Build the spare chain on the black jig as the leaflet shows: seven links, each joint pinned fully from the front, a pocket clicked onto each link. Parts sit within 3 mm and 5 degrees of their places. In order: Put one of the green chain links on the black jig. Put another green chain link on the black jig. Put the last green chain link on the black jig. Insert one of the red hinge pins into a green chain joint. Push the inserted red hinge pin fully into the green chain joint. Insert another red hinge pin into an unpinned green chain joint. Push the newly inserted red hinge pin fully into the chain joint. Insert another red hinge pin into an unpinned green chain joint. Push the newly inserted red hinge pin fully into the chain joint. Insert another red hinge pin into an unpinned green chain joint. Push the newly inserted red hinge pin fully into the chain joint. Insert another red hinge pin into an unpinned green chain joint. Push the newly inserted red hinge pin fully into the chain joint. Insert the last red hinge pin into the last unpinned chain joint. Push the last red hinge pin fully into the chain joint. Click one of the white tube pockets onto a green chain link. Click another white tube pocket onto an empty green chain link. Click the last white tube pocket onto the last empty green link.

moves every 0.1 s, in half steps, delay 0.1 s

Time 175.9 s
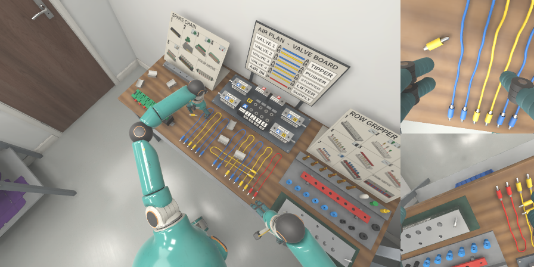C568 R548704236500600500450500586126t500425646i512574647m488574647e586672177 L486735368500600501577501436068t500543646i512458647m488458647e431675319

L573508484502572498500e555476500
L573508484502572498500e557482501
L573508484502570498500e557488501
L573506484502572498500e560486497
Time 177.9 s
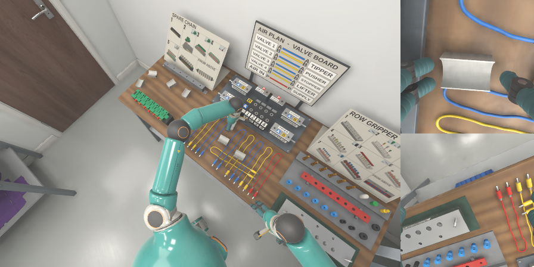C568 R548704236500600500450500586126t500425646i512574647m488574647e586672177 L529755360503600504451505413068t500543646i512458647m488458647e467675318

L500508500500500502500
hold
L500500500
Lt500496500i500504500m500504500
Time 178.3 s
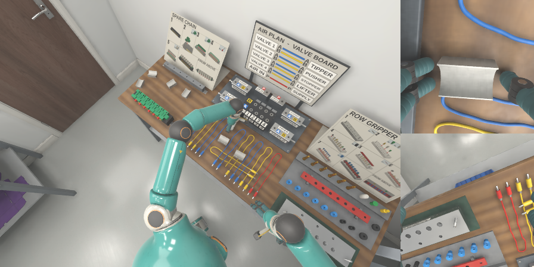C568 R548704236500600500450500586126t500425646i512574647m488574647e586672177 L529757360502600504451505413068t500543645i512458647m488458647e468675318

Lt500495500i500505500m500505500
L500502500t500495500i500505500m500505500
Lt500495500i500505500m500505500
Lt500495500i500505500m500505500
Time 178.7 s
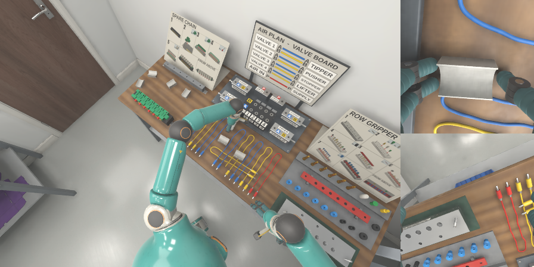C568 R548704236500600500450500586126t500425646i512574647m488574647e586672177 L529757359502600504451505413059t500539645i512463647m488463647e468675318

Lt500495500i500505500m500505500
Lt500495500i500505500m500505500
Lt500499500i500501500m500501500
Lt500496500i500502500m500502500
Lt500492499i500504499m500504499
hold
L500500502i500505499m500505499
L500492502i500505499m500505499
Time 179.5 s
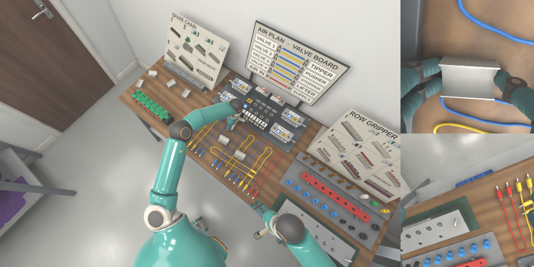C568 R548704236500600500450500586126t500425646i512574647m488574647e586672177 L529757359502600504451504413052t500536646i512467646m488467646e468675318

L500480502
L500474500
L500476498
hold
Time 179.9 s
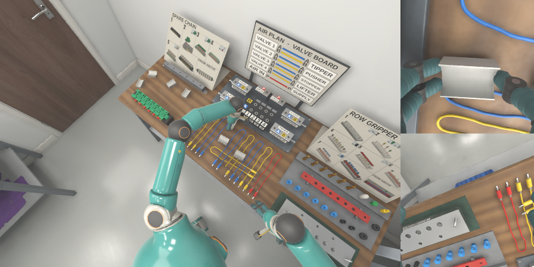C568 R548704236500600500450500586126t500425646i512574647m488574647e586672177 L528752360502600504451505413052t500536646i512467646m488467646e467674317

L500496500
hold
hold
L496472501500496500500
L487446501500488500500
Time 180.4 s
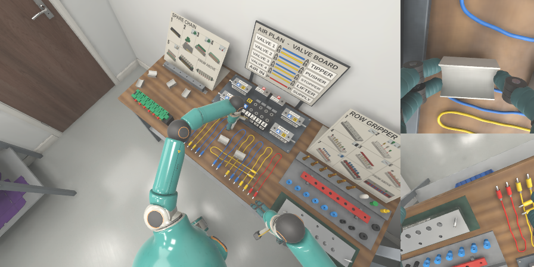C568 R548704236500600500450500586126t500425646i512574647m488574647e586672177 L528751360502600504451505413052t500536646i512467646m488467646e467673317

L460446505498464498500
L434460510496442499500
L420476511496430499500
L418488510496426499500e420508509
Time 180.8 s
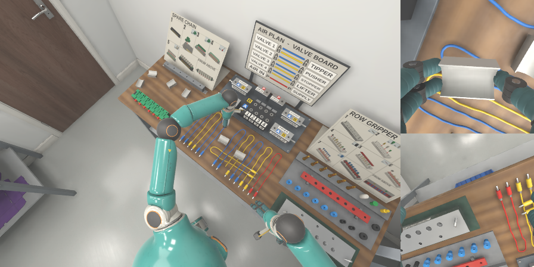C568 R548704236500600500450500586126t500425646i512574647m488574647e586672177 L515740362502600504489504401052t500536646i512467646m488467646e453669318

L416492510496424501500
L415492512498424502500
L417492512498426502500
L417494512496426501500
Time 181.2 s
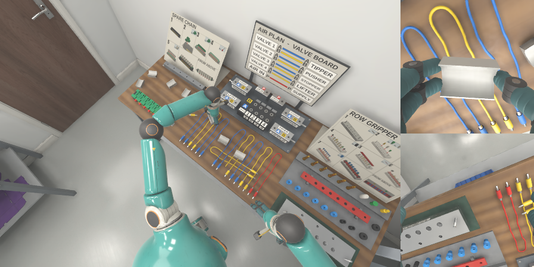C568 R548704236500600500450500586126t500425646i512574647m488574647e586672177 L496738364501600502545501411052t500536646i512467646m488467646e435674319

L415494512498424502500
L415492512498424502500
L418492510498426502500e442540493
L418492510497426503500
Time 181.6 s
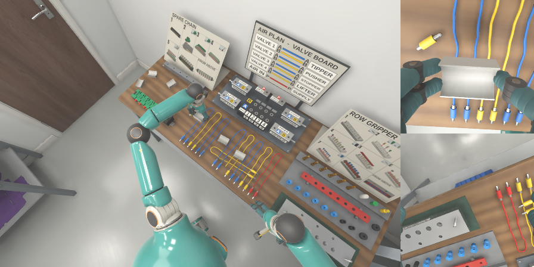C568 R548704236500600500450500586126t500425646i512574647m488574647e586672177 L478736367501600500587500450052t500536646i512467646m488467646e420684318

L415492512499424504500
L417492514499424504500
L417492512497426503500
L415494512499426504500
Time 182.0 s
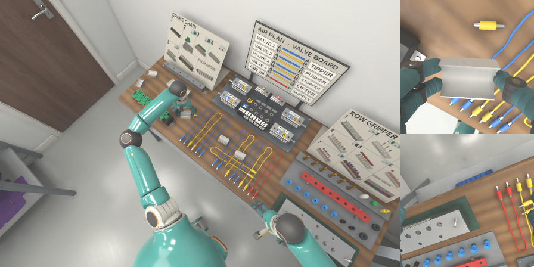C568 R548704236500600500450500586126t500425646i512574647m488574647e586672177 L459734369499600498600501506052t500536646i512467646m488467646e410692315

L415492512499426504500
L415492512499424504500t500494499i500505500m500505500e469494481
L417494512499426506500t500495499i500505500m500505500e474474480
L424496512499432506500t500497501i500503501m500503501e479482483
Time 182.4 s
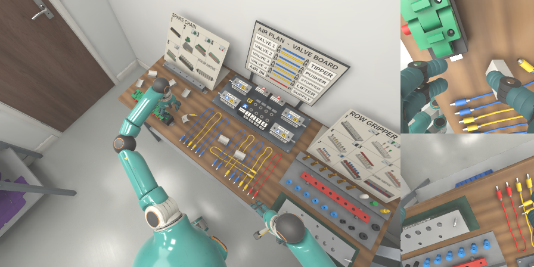C568 R548704236500600500450500586126t500425646i512574647m488574647e586673177 L440733372498600497580503560036t500527644i512474646m488474646e403692311

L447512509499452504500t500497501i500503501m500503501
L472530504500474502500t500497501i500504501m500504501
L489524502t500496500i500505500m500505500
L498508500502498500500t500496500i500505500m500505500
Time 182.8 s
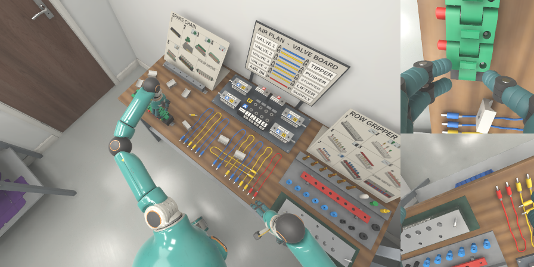C568 R548704236500600500450500586126t500425646i512574647m488574647e586672177 L432737373498600496563505577028t500523645i512478647m488478647e401692309

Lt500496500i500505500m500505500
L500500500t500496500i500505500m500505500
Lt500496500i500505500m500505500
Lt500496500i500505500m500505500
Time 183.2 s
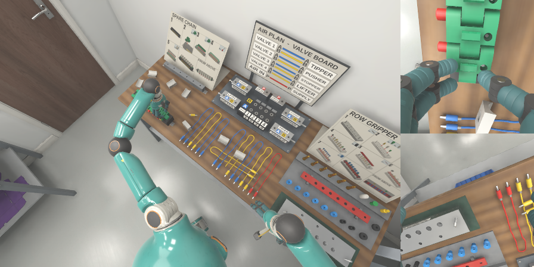C568 R548704236500600500450500586126t500425646i512574647m488574647e586672177 L432737373498600497563504578018t500519645i512484647m488484647e400693309

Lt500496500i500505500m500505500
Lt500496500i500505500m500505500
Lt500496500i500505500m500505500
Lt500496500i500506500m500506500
